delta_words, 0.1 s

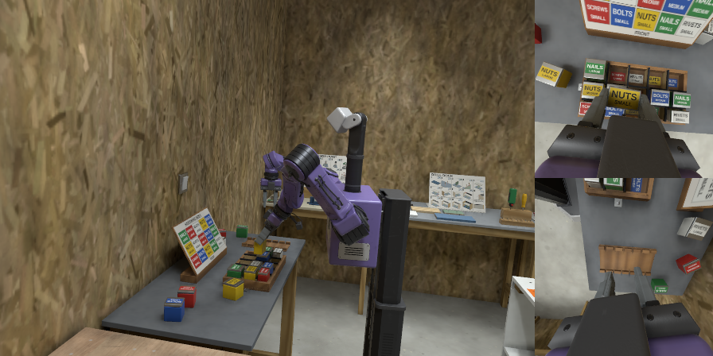R 35 462 2076, 0 100 0, -100 0 -5, 37. L 5 517 1709, -51 85 15, 28 0 96, 54. Base. Camera 682, 1 16 99, 100 -5 0

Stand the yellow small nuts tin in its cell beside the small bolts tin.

R right 0 tipaway 0 L right 45 down 26 away 36 ccw 3 close 9 B500500500
